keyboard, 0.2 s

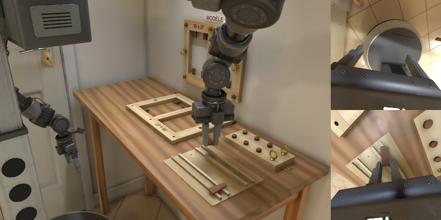R 133 416 710, 0 100 0, 98 0 19, 21. L -413 730 1036, 18 98 -4, 63 -15 -77, 110. Base. Camera 1270, 0 41 91, 100 0 0

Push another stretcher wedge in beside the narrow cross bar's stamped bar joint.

R> a20 f1 w43 q22 x2
